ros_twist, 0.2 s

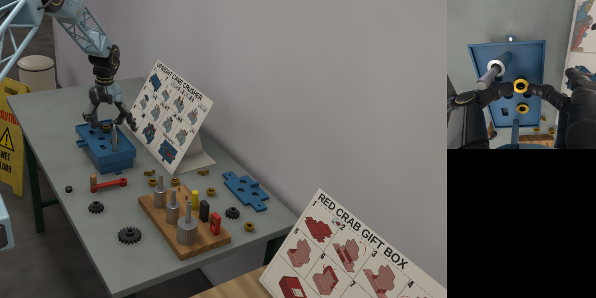R 630 593 99, 1 0 -100, 99 -11 1, 23, tips 0 -26 158, 30 95 176, 0 21 161, -30 94 176. Base. Camera 86 -879 973, 51 69 -52, 83 -54 10

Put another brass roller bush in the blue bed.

twist: {linear: {x: -0.002, y: 0.002, z: -0.010}, angular: {x: 0.00, y: 0.00, z: 0.00}}
gripper: {position: 0.009}
thumb: {thumb_x: 0.000, thumb_y: 0.000, thumb_z: 0.000}
index: {index_x: 0.000, index_y: 0.000, index_z: 0.000}
middle: {middle_x: 0.000, middle_y: 0.000, middle_z: 0.000}
ring: {ring_x: 0.000, ring_y: 0.000, ring_z: 0.000}
cmd_vel: {linear: {x: 0.000, y: 0.000}, angular: {z: 0.00}}
